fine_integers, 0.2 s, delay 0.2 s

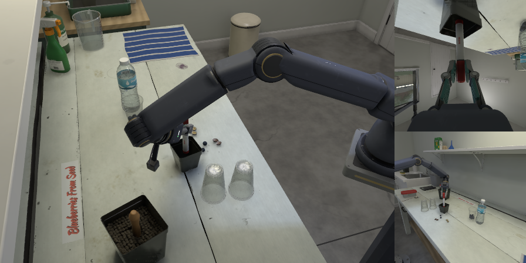R 595 109 161, 3 -82 -58, 100 3 0, 19. Camera 231 700 771, 35 -65 -67, -88 -48 0
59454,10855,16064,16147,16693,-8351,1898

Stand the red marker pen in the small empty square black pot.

59477,10823,11232,16170,16731,-8319,6
